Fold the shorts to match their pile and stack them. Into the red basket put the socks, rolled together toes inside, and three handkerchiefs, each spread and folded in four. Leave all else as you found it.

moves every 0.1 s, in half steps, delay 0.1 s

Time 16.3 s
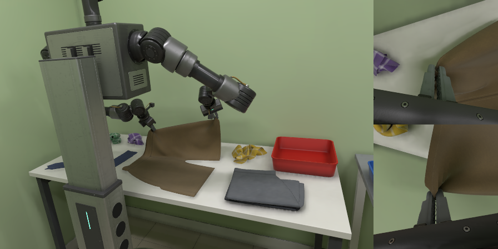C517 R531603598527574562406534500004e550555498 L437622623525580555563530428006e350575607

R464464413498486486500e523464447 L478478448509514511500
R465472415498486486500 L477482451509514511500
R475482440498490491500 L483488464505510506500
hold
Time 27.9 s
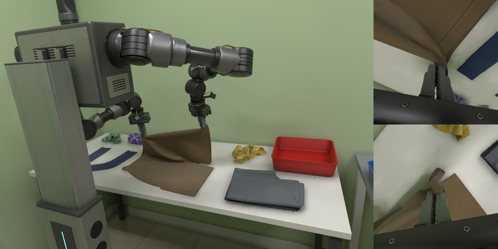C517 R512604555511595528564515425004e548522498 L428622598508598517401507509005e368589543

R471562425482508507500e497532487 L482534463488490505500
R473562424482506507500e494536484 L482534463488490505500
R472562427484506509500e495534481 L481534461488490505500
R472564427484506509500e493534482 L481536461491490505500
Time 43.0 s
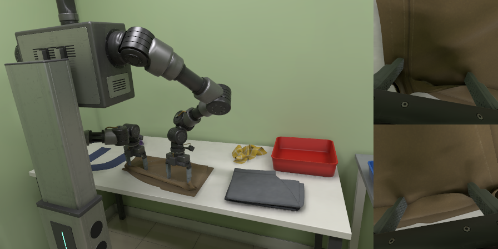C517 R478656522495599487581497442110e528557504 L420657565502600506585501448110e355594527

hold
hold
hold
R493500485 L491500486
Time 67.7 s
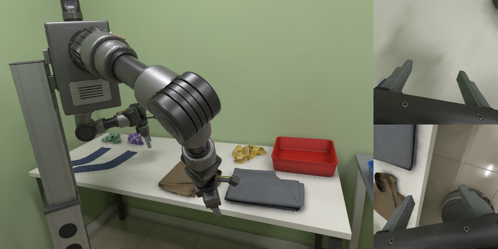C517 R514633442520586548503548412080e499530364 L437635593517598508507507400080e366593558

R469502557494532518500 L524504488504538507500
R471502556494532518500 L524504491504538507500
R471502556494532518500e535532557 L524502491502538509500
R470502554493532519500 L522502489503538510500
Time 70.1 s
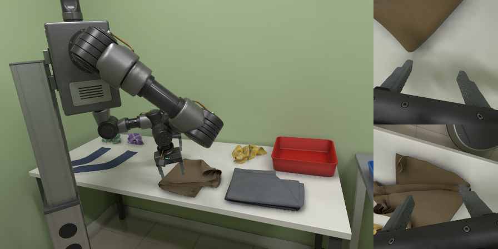C517 R473639504510597524401511497080e507565441 L470640574502600502400502496080e395593557

R460508552505538509500e477504566 L533504477498540501500
R462506551505538509500e473506562 L534504479498538501500
R460508552503538510500 L534506479500538503500
R463508546502536509500 L532506479500536503500
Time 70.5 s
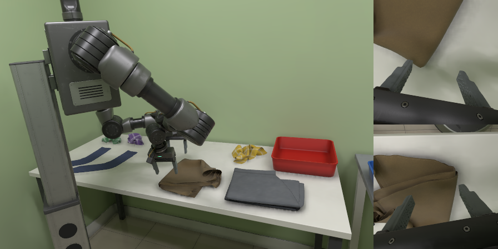C517 R464640516510596524404504527080e500569456 L478641569501600501403501526080e403592554

R476504531502524506500 L521502485498524501500
hold
hold
hold
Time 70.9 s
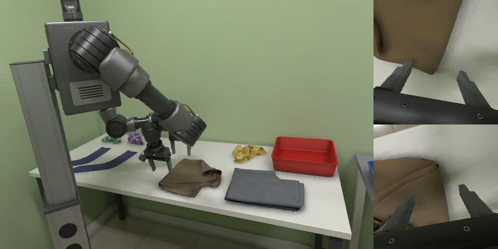C517 R460641521510597524408500540080e496570459 L482642567500600500408500539080e406591553

hold
R509538508495498488484 L507540499495500488484
R520572515490500479500 L513574497492500478500
R516576510492500481500 L509576495493500482500
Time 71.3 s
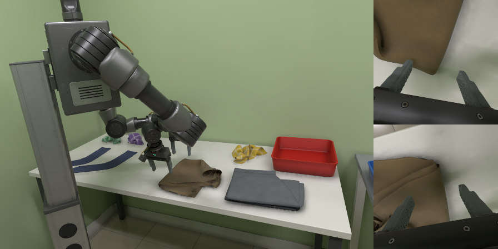C517 R461643521512597523408502540080e495571460 L482644567502600499408502539080e405591551

R507550505e492500512 L504550499
R502536499 L500536500500500497500
R502530499 L499532498
R499520498 L500520500
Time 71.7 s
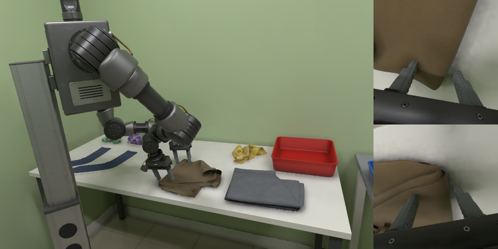C517 R463655523521596519409512539064e492572463 L483656567510599496409511539064e405592545

L500508500
R498502501
hold
hold
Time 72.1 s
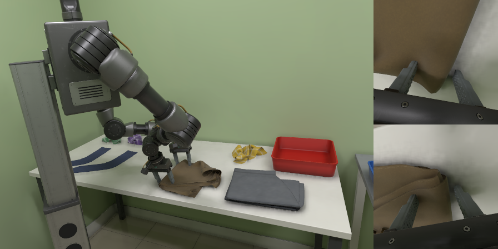C517 R463658523521596520409512539064e492572463 L484658566511599496409512539064e405592545

R507500496500500500482 L507502496498500501482
R515500493 L513502494
R515500496 L513502494
R509500498 L506502498501500502500
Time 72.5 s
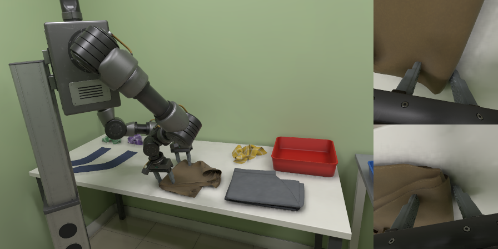C517 R465658522521596519409512539054e493572462 L485658566511599495409512539047e406591544

R502500499501500502497
R500502500
hold
hold
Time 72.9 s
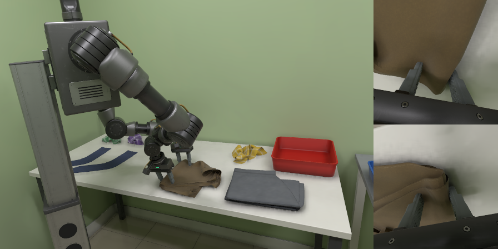C517 R465658522521596520409511539045e493572461 L486658566511599495409512539046e407591545

hold
R507500496498500501490 L506502498500500500490
R513500494498500501490 L513500494500500500490
R513500494500500500490 L513500494501500502490
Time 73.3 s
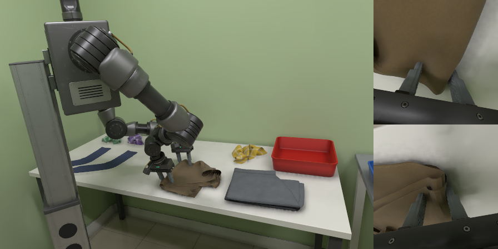C517 R466657521520596520409512539036e494571461 L486658565511599495409512539046e407591545

R509502498500500500490
hold
hold
L498502501500500500490
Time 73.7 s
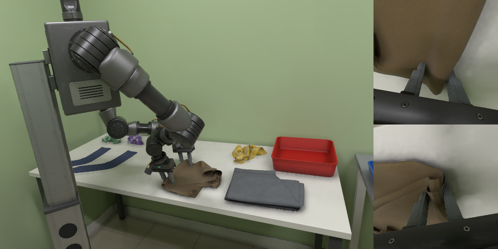C517 R467657521520596520409511539027e495571460 L488658565510599496409511539037e409591545

hold
hold
hold
R507500496500500500490 L506502498500500500490
R513498494500500500490 L512500495500500500490
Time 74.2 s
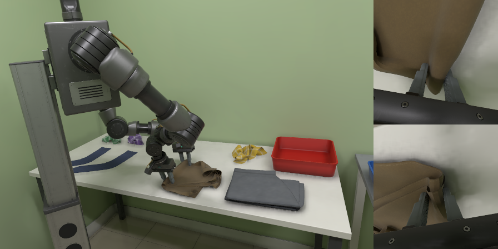C517 R467657521520596520409511539027e495571460 L488657565511599496409511539021e409591545

R513500494500500500490 L510502497498500501490
R507502496500500500490 L507502499500500500490
R503502497498500501491 L503502500500500500494
R500502497498500501491 L500502500501500502494
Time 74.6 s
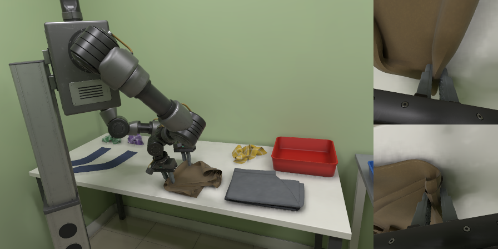C517 R469657521520596520409511539017e496570459 L489657564511599495409512539013e410590545

R500504497500500500494 L498504501501500502494
R500506497500500500494 L501504502500500500495
R500506497498500501495 L501504502500500500495
R499506498498500501495
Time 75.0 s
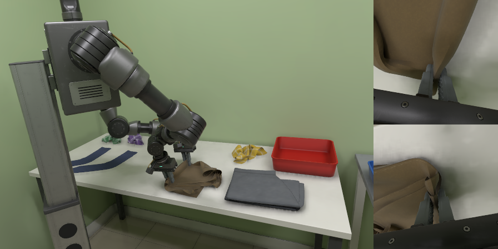C517 R469656520521596520409511539010e496570459 L489657564511599495409512539010e410590545

hold
hold
hold
hold
R510478499502500496500e508492501 L510474502502498496500
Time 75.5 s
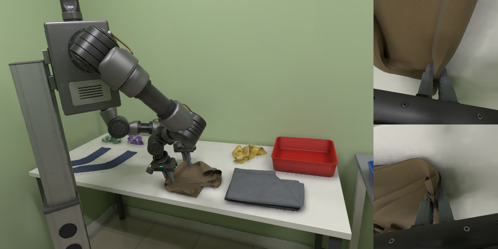C517 R469656520521596520409511539010e496570459 L489657564510599496409511540010e410590545

R518448500504500492500e516488497 L521444503506498492500
R527430504507500489500e517486496 L528428505508500491500
R527432504507500489500e512490498 L528430505508500491500
R528434502507500489500e510492502 L528432505507500489500
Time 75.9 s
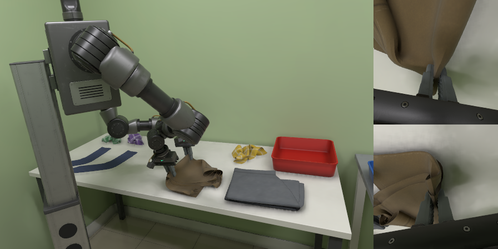C517 R473646521525594524409514540009e499568458 L493647564515599500409514540009e409590547

R527436504507500489500e508490509 L527434504508500488500
R526436507508500488500e520468530 L527436504508500488500
R524438506508500488500e541422567 L527438504507500489500
R529440504507498486500e552392584 L524440506507496489500
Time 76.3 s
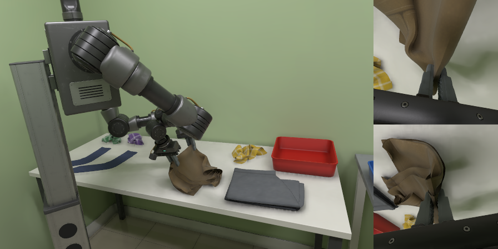C517 R479632522532590530411519540009e504561463 L499633565524597505411520540009e410590551

R534440500505492488500e547384575 L522440508507492489500
R541442497501482489500e549390543 L512442511504482486500
R549442493498472486500e553394516 L505442512501472486500
R556440492497466484500e554406486 L499442511498466486500
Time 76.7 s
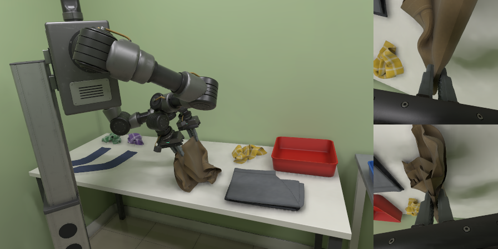C517 R487620522537586535409526531009e514539473 L502621567531594511409527531009e410589558

R556440492497464484500 L498442510497464484500
R557442496496466485500 L495444509496464483500
R557442499494464484500e544450434 L496442508494464484500e505484561
R557442502495464481500 L495442507494466484500e510478565
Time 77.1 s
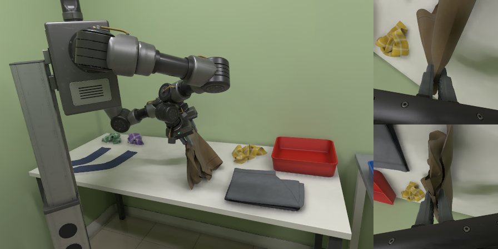C517 R498609521536583542407537508009e524525464 L501609569538591517408537507009e410587569

R555444503495466481500 L495444504493466482500e512476563
R556442505493466482500 L496444501493466482500
R558442506491466484500 L494444500490466482500
R557442509490466482500 L496444498490468482500
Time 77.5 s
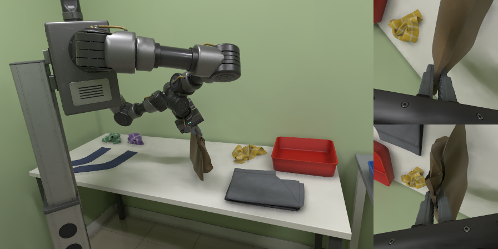C517 R508599522536581545412546487009e528518456 L501600569543587522412547487009e412584578

R557444512490468479500 L496446495487468482500
R556446513490468479500 L498444494487468482500
R550448513489470481500 L499448493487470482500
R532466507493482488500 L499466496493482488500
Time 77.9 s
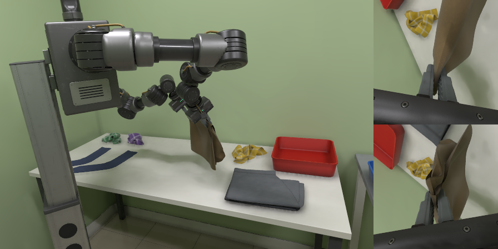C517 R520587524536580548426556463008e532506446 L500588568550583526426556463009e416576591

R514484504
R503498500499498498500 L499496498499498498500
L500498500
hold
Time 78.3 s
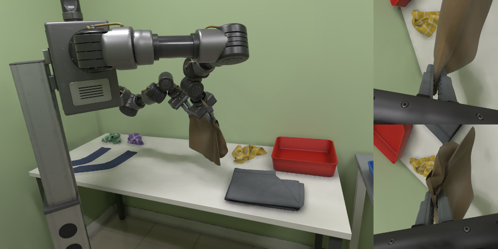C517 R522585525536580548429557460008e532504445 L500586568551582526429557459009e417574592

hold
hold
hold
hold
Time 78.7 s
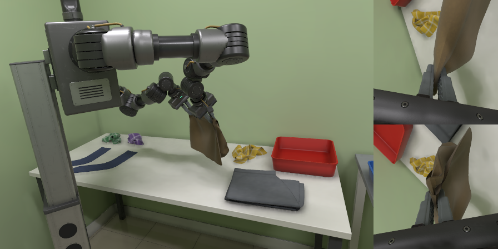C517 R522585525536580548428557460008e532504445 L500586568551582526429557460009e417575592

hold
hold
hold
hold
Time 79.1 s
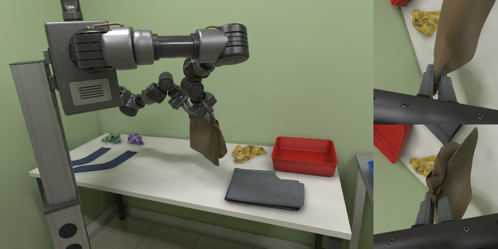C517 R522585525536580548428557460008e532504445 L500586568551582526429557460009e417575592

hold
hold
hold
B500500501
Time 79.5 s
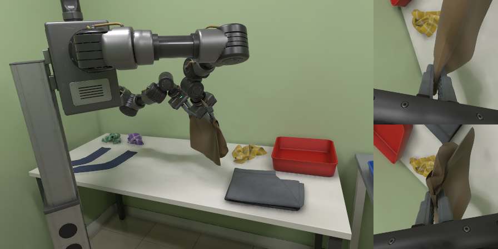C517 R522585525536580548428557460008e532504445 L500586568551582526429557460009e417575592

B500500505
B500500513
B500500522
L497498503 B500500530
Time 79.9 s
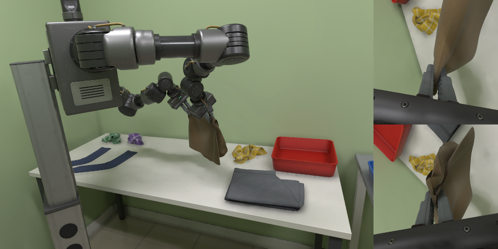C517 R521585529535580550430557457008e533504450 L497586571550582528430557457009e413575592

B500500536
R498500501 B500500543
R498500501 B500500549
L497498500 B500500556
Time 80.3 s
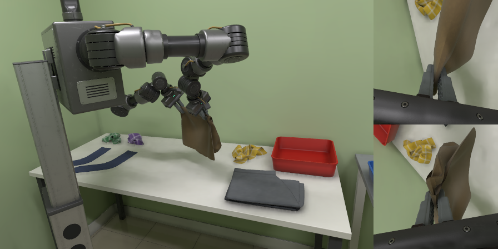C517 R514585544529580553435557449008e536504467 L485586583546582534435557449009e400575594

B500500561
R497498500 B500500567
B500500571
B500500575
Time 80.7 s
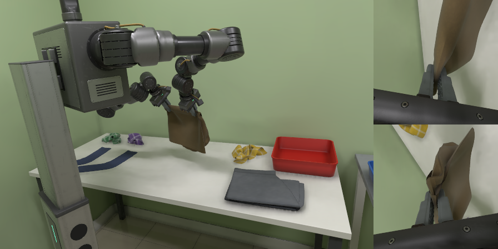C517 R502585563520580557444557440008e536504487 L467586597540582541445557439009e384574594

L497498500 B500500580
R500498500 B500500583
B500500586
B500500587
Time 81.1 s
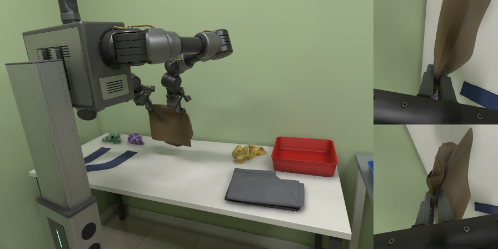C517 R476585588504580560462557427008e528504527 L434586612528582550462557427008e351575586

B500500587
B500500589
L499498498 B500500588
B500500588
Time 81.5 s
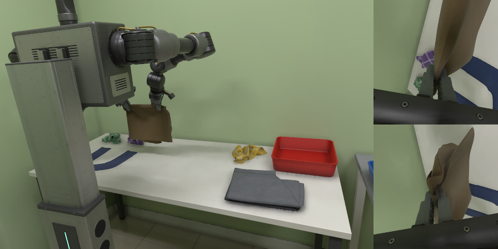C517 R446585606488580559482557420008e512504560 L399586618514582555482557420008e326575572

R499500498 B500500584
B500500584
B500500580
B500500578
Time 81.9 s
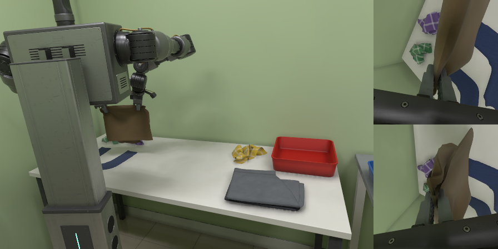C517 R418586614476580556499557418008e496505580 L370586616503582557499557418008e310575558

B500500572
R503498497 B500500568
B500500562
B500500558
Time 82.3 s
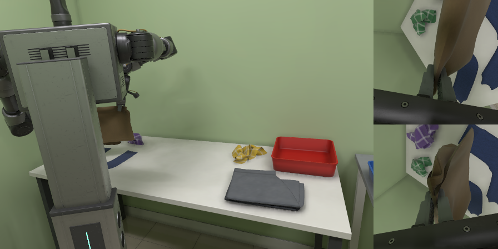C517 R390585616465580550516557419008e472505600 L343586608491582556516557420008e296575539

L502498499 B500500551
B500500545
B500500537
R503498500 L503498500 B500500530
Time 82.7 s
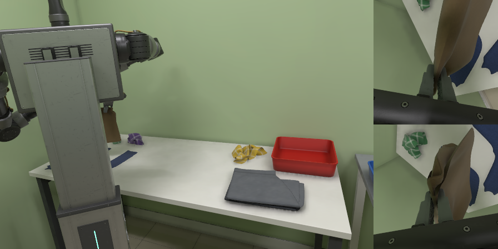C517 R371585614459580544527557423008e453504610 L325586600483582555528557423008e288575523

B500500522
R506498500 B500500515
L503500500 B500500507
B498500506
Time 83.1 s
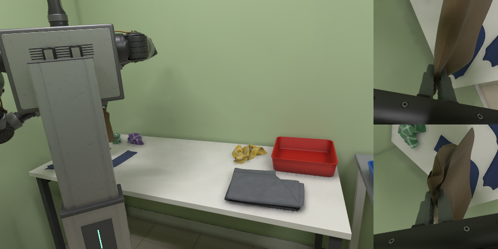C517 R363585613456580542532557424008e444504614 L318586596480582553532557424008e285575516

B493500512
B487500524
L498496494 B481499536
R498496491 B475499547
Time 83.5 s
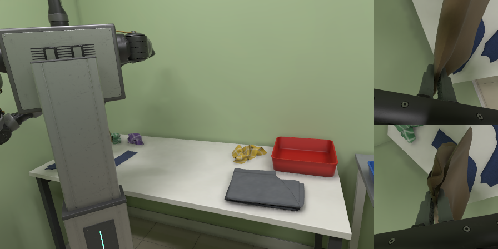C517 R357586607453580538537557426008e437504613 L313586587476582552537557426008e285575505

L496496493 B470499556
R499498496 B465498564
L502498496 B461497573
B459497577
